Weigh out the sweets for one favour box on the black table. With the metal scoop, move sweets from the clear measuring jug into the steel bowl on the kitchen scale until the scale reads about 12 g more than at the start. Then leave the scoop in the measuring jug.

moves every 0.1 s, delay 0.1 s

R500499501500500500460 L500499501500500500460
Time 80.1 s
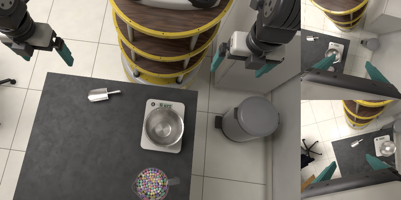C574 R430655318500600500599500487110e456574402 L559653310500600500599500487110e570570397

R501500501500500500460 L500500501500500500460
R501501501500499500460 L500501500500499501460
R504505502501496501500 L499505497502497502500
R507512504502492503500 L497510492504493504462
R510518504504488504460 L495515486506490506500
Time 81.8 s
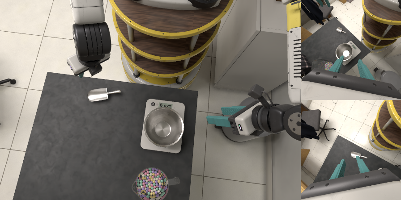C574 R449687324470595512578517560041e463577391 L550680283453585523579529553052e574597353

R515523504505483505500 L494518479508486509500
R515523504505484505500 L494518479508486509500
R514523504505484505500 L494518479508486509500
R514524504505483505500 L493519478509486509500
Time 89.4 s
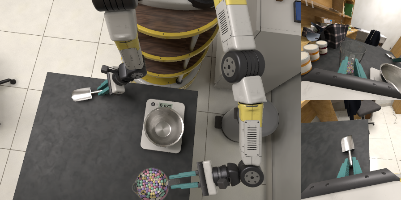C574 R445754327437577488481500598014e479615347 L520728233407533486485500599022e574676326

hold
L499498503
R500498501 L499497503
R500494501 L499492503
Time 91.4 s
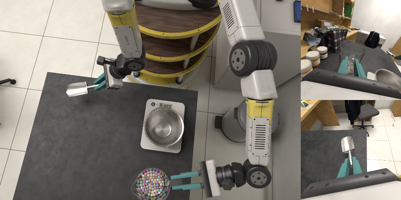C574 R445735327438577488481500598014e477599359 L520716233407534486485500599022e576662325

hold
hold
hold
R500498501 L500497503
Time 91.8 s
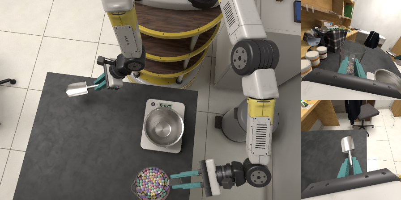C574 R445735327438577488481500598014e477599359 L520716234407534486485500599022e577660326

R501495501499501500500 L501494505
R503490501498505500500 L503484513501501500500
R505485501497509500500 L506475523502502499500
R507482501496513499500 L510467532503503497500
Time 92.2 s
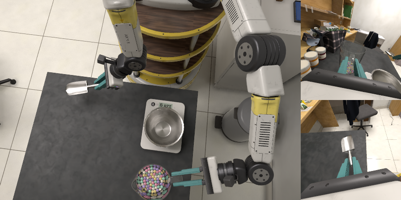C574 R446733326437577490486502599014e478597360 L521712237407534487486499599022e578655326

R508481501494516499500 L513465538505505495500e503447514
R509482501494518500500 L514466542506506495500
R508483501494518500500 L514468544506505495500
R509483500494518499500 L516472546506505495500
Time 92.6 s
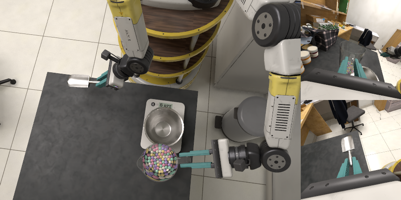C574 R450725327436577499511510599014e478593364 L526698254409542496492492599022e581630333

R510484500494518499500 L517475549506506496500
R510484500494517500500 L517480551506506496500
R510484500494517500500 L518483552506505495500
R511484501494518499500 L518487553506505495500
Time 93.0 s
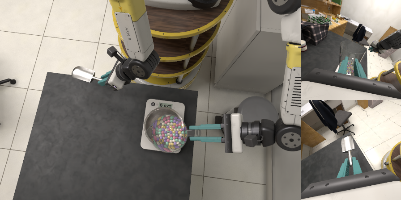C574 R454718326438578509537519591014e479591367 L534688275413548507499483599022e583611344

R511485500494518499500 L519492553506505495500
R512485500494518499500 L519497554506506495500
R512485500494518500500 L519500554506506495500
R512485500494518500500 L519505553506505495500
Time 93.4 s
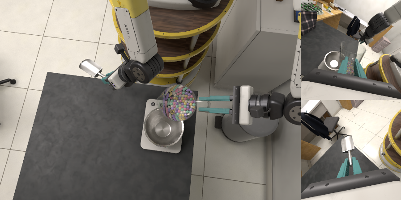C574 R460711326443580518561526575014e479589369 L542686298418554518504475597022e584597355

R513486500494517499500 L519510553506505495500
R513486499494517499500 L519516552506505495500
R513486499494518499500 L518521550506505495500
R513486499494518499500 L517526547507506495500
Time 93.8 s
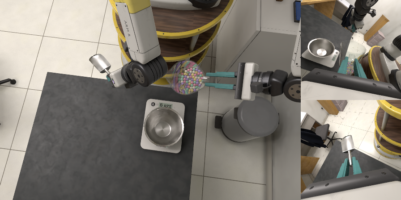C574 R466705325450583525578531554014e480588370 L550691321424559528509466594022e585591363

R513487499494518499500 L516529544507506495500
R514487500495518500500 L514528537505505496500
R514487499495518500500 L511524529504503497500
R514487499494517499500 L506515518503502498500
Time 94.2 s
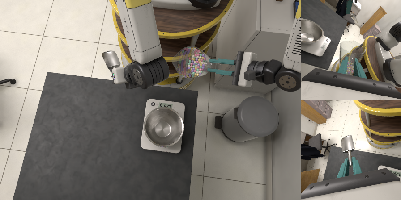C574 R472699325458586530590534527014e481587372 L556704338431561539513458590022e586591363

R515487499494517499500 L502506508
R515487499494518499500 L501501503
R515488498494518499500 L500500501501500500500
R515488498494518499500
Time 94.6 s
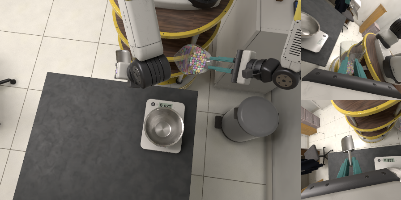C574 R479694324468589532594534499014e481585374 L557707341432561540513456589022e587593362

R515488499494518499500
R516488498494517499500
R516489498494517499500
R516489498494518500500
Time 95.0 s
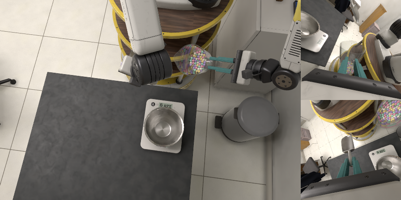C574 R486689323478592531590531471014e482583377 L557707341432561541513456589022e587593361

R516489498494518500500
R517490498494518499500
R517491498494518498500
R518492498494517499500
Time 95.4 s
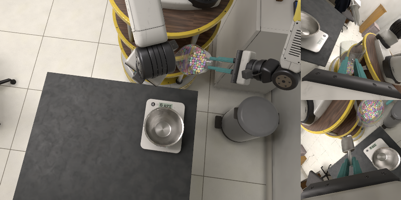C574 R494684321487595527578527444014e483581380 L557707341432561541513456589022e587593361

R518493498494517499500
R519496499494518499500
R519498500494517499500
R516502501495514499500
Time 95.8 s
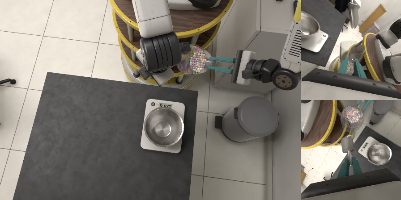C574 R502682320495598521561520423014e484579383 L557707341432561541513456589022e587593361

R513506502496510499500
R508506502498505500500
R504503502499502500500
hold
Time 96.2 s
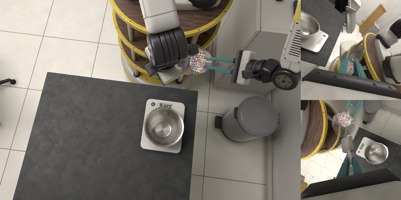C574 R508684320497599517551516415014e486578385 L557707341432561541513456589022e587593361

R499500501
hold
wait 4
L499499500
hold
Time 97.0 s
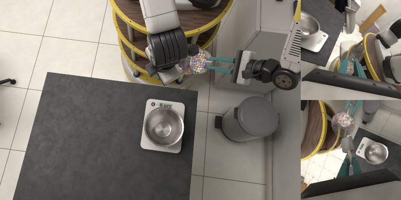C574 R508685320498599517550515415014e486578385 L557707341432561541513456589022e587593361

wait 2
R500499502
R502500504499500502500
R508502508496500505500
R513504512493500509500
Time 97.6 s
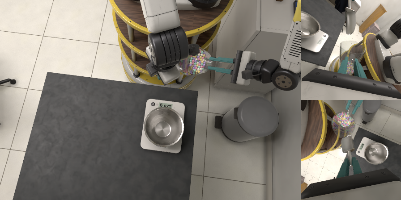C574 R508685321497599516550516415014e487578386 L557707341432561541513456589022e587593361

R519506516491500512500
R523509518490500513500
R524513519491500512500
R523517519493500510500
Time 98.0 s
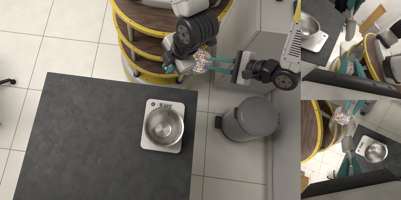C574 R516688327480598504548513413014e495576392 L557707341432561541513456589022e587593361

R520523517495500506500
R518528516e519508492
R517530515e517510489
R516529514e518511489
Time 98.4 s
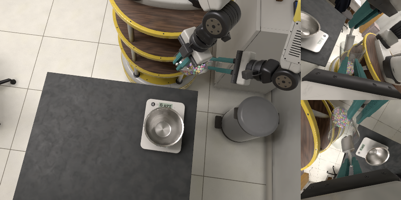C574 R526698334470595496546511412014e505577393 L557707341432561541513456589022e587593361

R513525512
R511519509
R508513507501500499500 L499498501501500499500
R505510506502500497500 L499498501502500497500
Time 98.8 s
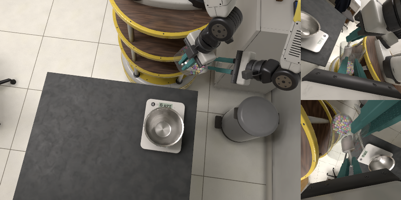C574 R532709339471596496546511412014e512581390 L557707341432561541513456589022e587593361

R503508504504500493500 L499497500505500494500
R502507503507500490500 L498496500507500491500
R501506503509500488500 L497495500509500489500
R501506503510500487500 L497495499510500488500
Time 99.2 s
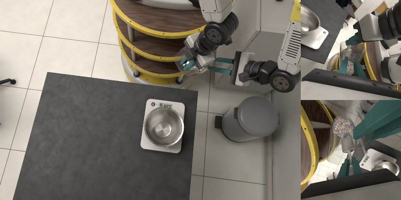C574 R534714341479598503547512413014e510582386 L557706341438564545509449585022e583592361

R502505503510500487500 L497496499510500487500
R502505503510500486500 L497495499510500487500
R502505503510500486500 L496495500510500487500
R502505503510500486500 L496496499510499488500
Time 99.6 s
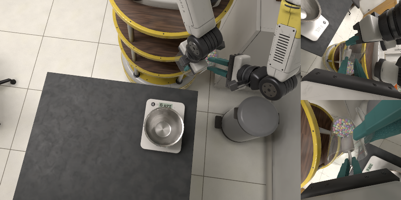C574 R535716342498598518550516415014e499585377 L556705340451567556498435576022e575592358

R502505503510500487500 L496496498510500488500
R502504503510500487500 L496496498510500487500
R503504504510500486500 L495497498510500487500
R503503504510500486500 L495497499510500487500
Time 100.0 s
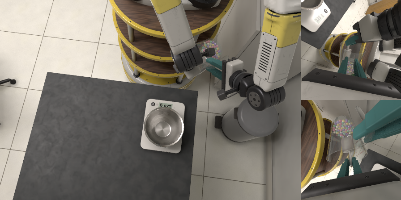C574 R536719342517593533554519418014e488590368 L555703339464566566484426566022e568594354

R503503504510500487500 L495497498510500487500
R503503504510500487500 L495498498509500488500
R502503503508500488500 L495498499508500490500
R501501502506501491500 L496498499507500491500
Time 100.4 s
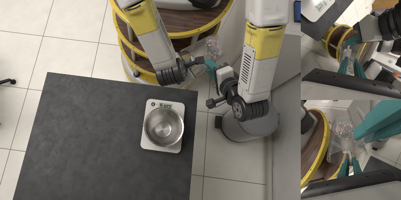C574 R538720344535582546558520421014e478599359 L553703337477561576469422554022e559599349

R500500502505501494500 L498498500504500494500
R498500500504500495500 L499498501502499497500
R492500495504500495500
R486501491504500495500 L500499501501500501500
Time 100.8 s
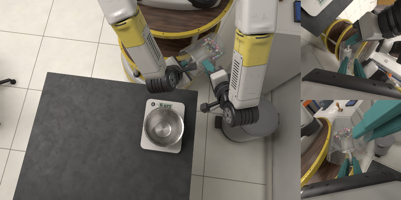C574 R538721344543573552560520422015e472605355 L552702337483558579461422549022e556602347

R480501486503500495500 L500500501500500502500
R476501483502500496500 L501500502499500502500
R473500481502500497500 L501499502498500503500
R473499481502500498500e483517493 L501499502498500503500
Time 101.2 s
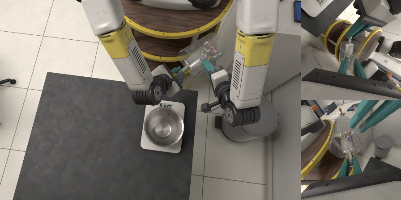C574 R530721337548567556561519423015e466611351 L552702337481559579463422550022e557601347

R476498484502500498500e485516494 L501499502498500503500
R480498487502500498500 L501499502499500502500
R488498492
R495498497
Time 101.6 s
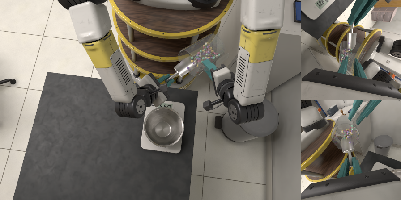C574 R519721330551564558562520424015e460616349 L552703337479561577466422552022e558600348

hold
hold
L500499501500500501500
hold
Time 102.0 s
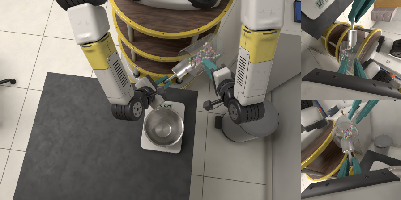C574 R518721328551564558562520424014e459617349 L552703337479560577466422552022e558600348

hold
R499500500
R497499499
R490499494 L500499501501499500500
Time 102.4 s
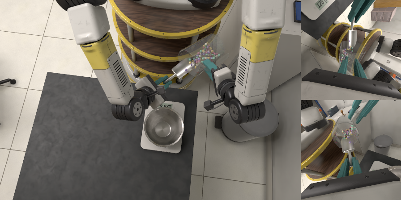C574 R518721328551564558562520424014e459617349 L552703337478561576467422553022e559600348

R484498488
R482498481498500499500 L500499502500499501500
R482499475496500499500 L501499502499499502500
R484500470495500499500 L502499503499500502500
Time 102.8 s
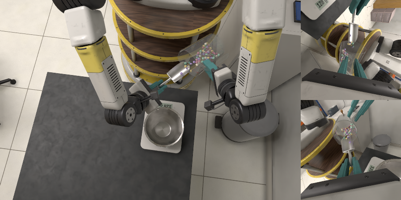C574 R512720323551564557562519424014e457619348 L552703337477561576467421552022e559600348

R487500468494501499500 L503499503498500503500
R488500467494501499500 L503499503498500504500
R488501467493501499500 L503499504498500503500
R488501467493500499500 L503500504498500503500
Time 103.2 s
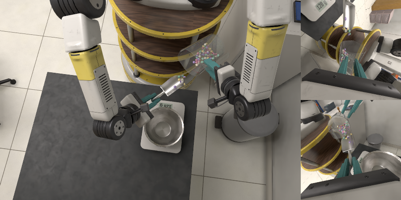C574 R506720308552568551561512422014e457625346 L553703338473562574470422555022e561598350

R488501467493500499500 L503499503498500504500
R489501467493501499500 L503499503498500504500
R489501467493501499500 L503499504498500503500
R489500467493501499500 L503499504498500503500
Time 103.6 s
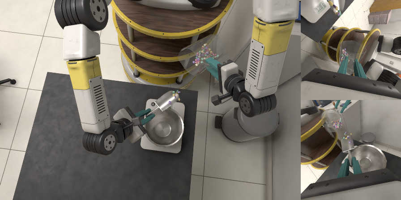C574 R501721293554572544561503421014e457633342 L555703339470563571474423558022e564596352

R489500467494501499500 L503499503498500504500
R489501467494501499500 L503499503498500504500
R490501469493500499500 L504499503497500504500
R492500476491500498500 L504500504496500505500
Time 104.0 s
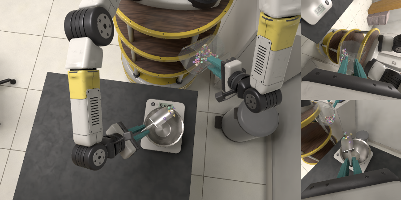C574 R496722278555575537560494420014e460646338 L556703340467565569479424561022e567595353

R494500483490501496500 L505500505495500507500
R496499490488501494500 L506500506494500510500
R499498497487500492500 L507501506492500511500
R500497501486500492500 L508502507492500512500
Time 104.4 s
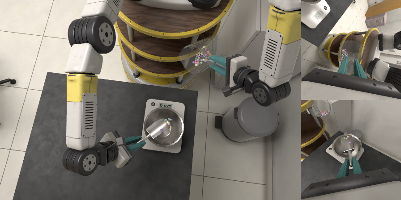C574 R493722269560576525559479422015e458650338 L558704342459566563487428568022e572592357

R500498501486500492500 L507501507491500512500
R500497501487500492500 L507502506491500512500
R500497501487499492500 L507502506492500512500
R500497501486499492500 L507502506492500512500
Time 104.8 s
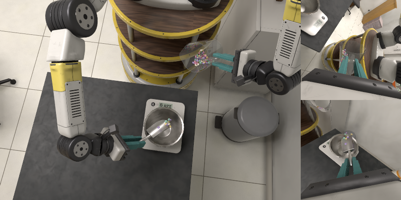C574 R493721268569572510556457429015e447639344 L561705344447566553499437578022e579591361

R500498501486499491500 L506502506491500512500
R500498501487499491500 L506502506491500512500
R500498501487499492500e476510511 L506503505492500512500
R500498501486499492500 L505503504492500512500
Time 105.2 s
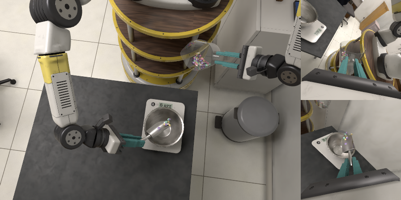C574 R494721268578563498550436441015e436638349 L564706347436563544510450586022e587591363

R500498501487499491500 L505503505491501512500
R501498501487499491500 L505503505491500513500
R500498501486499492500 L505503505491500513500
R500497501486499492500 L504503505491500512500
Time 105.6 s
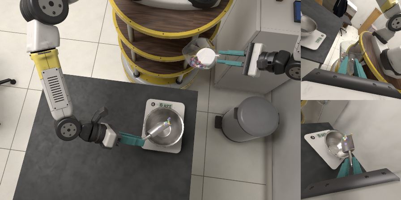C574 R494720268585551487542420456014e426643354 L566708348425555536518465592022e596595364

R500498501487498491500 L504503504491500512500
R501498501487498491500 L504504503491500513500
R500498501487499492500 L504504504491500513500
R500497501487499492500 L503504504492500512500
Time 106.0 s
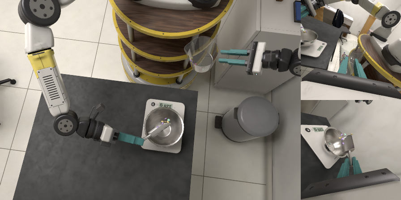C574 R494720268591537480531408475014e418652358 L568710350415545528523482596022e605601363

R500497501486498492500 L503505503492500512500
R500498501486498492500 L503505503491500513500
R500498501487498492500 L502504503491500512500
R501498501489498492500 L502503503492500510500
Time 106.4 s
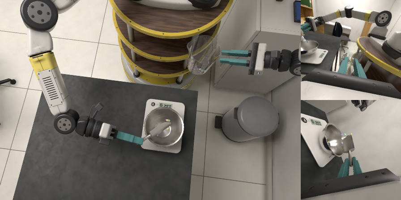C574 R494719268595521477521402495014e414664361 L570713351408532523524500597022e614609362

R500499501491498494500 L501503502494500509500
R500499502494499496500 L501501502496500506500
L500500501498500503500
hold
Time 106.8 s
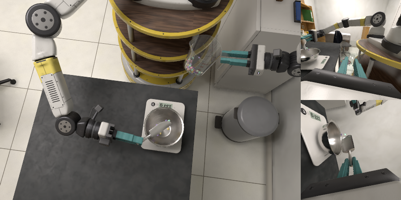C574 R494719268597509477512401509014e413673362 L570714351405522520524512596022e619616362

hold
hold
hold
hold
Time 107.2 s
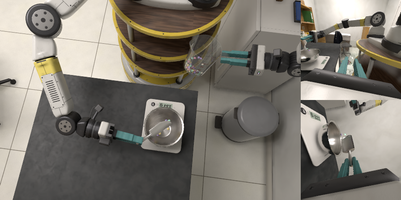C574 R494719268597509477511401509014e413673362 L570714351405522520524513596022e620616362

hold
hold
hold
hold
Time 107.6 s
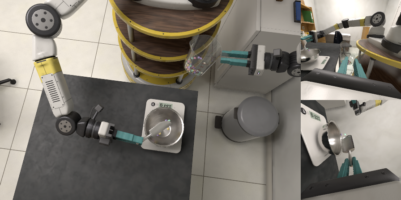C574 R494719268597509477511401509014e413673362 L570714351405522520524513596022e620616362

R500498501501500501500 L500500501499500502500
R500497501505501504500 L500501501497500504500
R500497501509502507500 L500501501495500505500
R500496501512502509500 L500502501493499507500
R500495501514502510500 L500502502493499509500
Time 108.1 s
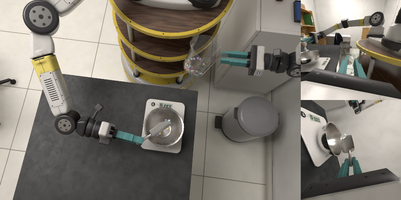C574 R494718268596516476517401502014e413667361 L570715351404519520523518596022e621618362

R499494501515503511500 L500503502493500510500
R499494501516503511500 L500503501493500510500
R499495502516503511500 L500502500493500510500
R500495501515502511500 L500501500493500509500
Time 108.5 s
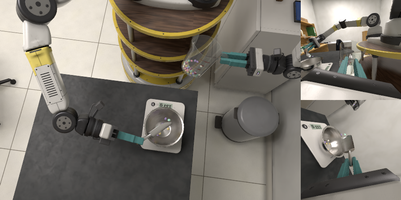C574 R494716268591536479532408479014e417650359 L570716351402508517519531593022e627627363

R500495501515502511500 L499501501493500509500
R499494501515503511500 L499502501494500509500
R499493502514503512500 L499501500496500506500
R500492502514502512500 L498499500
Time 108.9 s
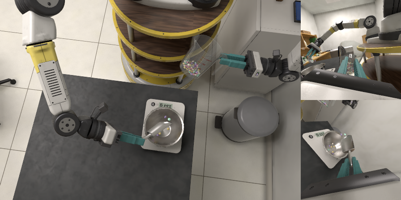C574 R494714268582555486545422458014e427635356 L570717351402497517514543589022e631635363

R500489502512502512500 L497497500503500496500
R500487502511503513500 L496495499508500490500
R499486502510503513500 L496494499511500486500
R500486502510503513500 L496494499511500486500
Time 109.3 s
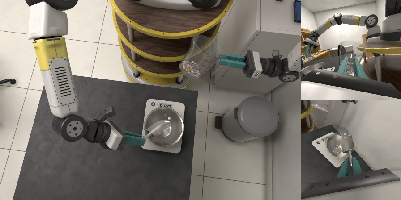C574 R494710269569572495556441442014e440624353 L569717350401502517516538591022e629631362

R500486502510503513500 L496493498511500486500
R500486502509503513500 L495493498512500486500
R499485502509504513500 L495492498512500486500
R500485502510504512500 L495492497511500486500
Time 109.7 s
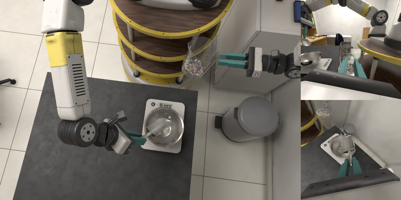C574 R494704269554584503563462432014e452618351 L568715349404521519523516596022e619617362

R500486502510504512500 L494492497511501486500
R500487503509505513500 L494492497511500486500
R501486507508505513500 L493492496511500486500
R503486513508504512500 L493492496510500487500
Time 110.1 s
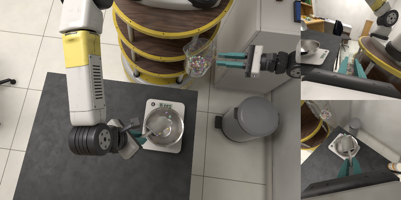C574 R494698269537592513563485424014e464617347 L566712347411539525524494597022e608605362

R507487525506504511500 L492493496509500489500
R510488537503504510500 L493495496508500490500
R512488547500503509500 L492495497507500492500
R513489551500502509500 L492496496506500492500
